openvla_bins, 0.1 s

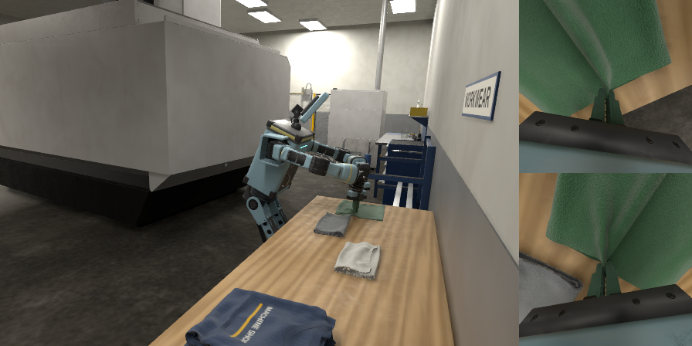R 571 223 1974, -2 98 21, 93 -6 37, 5. L 679 174 2214, -1 98 20, -36 -19 91, 4. Base. Camera 1449, 2 -98 -20

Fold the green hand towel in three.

128 129 128 128 127 128 34 128 129 128 128 127 129 33 128 128 128
